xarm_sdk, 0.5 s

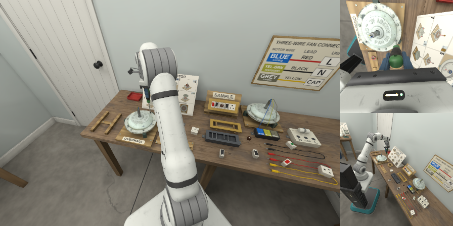R 652 -186 221, 1 -1 -100, 75 -66 2, 31. Base. Head -35 43. Camera -9 103 706, 60 -42 -68, -57 -82 0
arm.set_servo_cartesian([651.5, -185.5, 220.8, 179.0, -0.1, 48.4])
arm.set_gripper_position(239)
base.move(0.0, 0.0, 0.0)
head.move(-34.8, 42.6)

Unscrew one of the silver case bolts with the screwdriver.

arm.set_servo_cartesian([652.1, -186.4, 216.6, 179.8, 0.2, 118.2])
arm.set_gripper_position(168)
base.move(0.3, 0.0, 0.0)
